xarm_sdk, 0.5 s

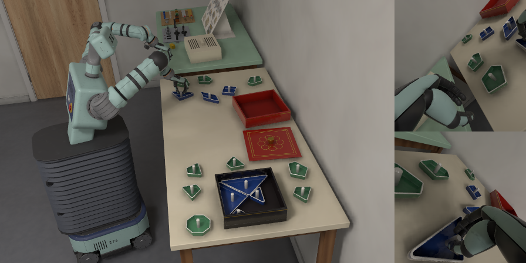R 562 51 836, 0 0 -100, 95 -31 0, 15, tips 13 26 105, 17 54 105, 4 53 106. L 557 288 925, 0 0 -100, -98 18 0, 22, tips 13 -22 105, 17 -56 105, 3 -56 106. Base. Camera 15 -1826 1924, 26 78 -57, 93 -36 -7
right.set_servo_cartesian([561.8, 51.2, 835.8, -179.9, 0.0, 71.8])
right.set_gripper_position(154)
right.move_thumb(12.7, 26.2, 104.7)
right.move_index(17.5, 53.6, 105.4)
right.move_middle(3.7, 53.2, 105.5)
left.set_servo_cartesian([556.9, 288.3, 924.9, 179.9, -0.2, -100.3])
left.set_gripper_position(229)
left.move_thumb(12.7, -22.0, 104.6)
left.move_index(17.4, -56.5, 105.1)
left.move_middle(3.2, -56.2, 105.6)
base.move(0.0, 0.0, 0.0)

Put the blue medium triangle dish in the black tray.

right.set_servo_cartesian([562.0, 50.6, 833.9, -179.8, 0.1, 71.7])
right.set_gripper_position(49)
right.move_thumb(12.8, 30.2, 104.5)
right.move_index(17.5, 45.4, 105.4)
right.move_middle(3.7, 47.5, 105.4)
left.set_servo_cartesian([556.8, 288.4, 924.9, 179.9, -0.2, -100.3])
left.set_gripper_position(234)
left.move_thumb(12.8, -21.5, 104.6)
left.move_middle(3.3, -55.8, 105.5)
base.move(0.0, 0.3, 0.0)
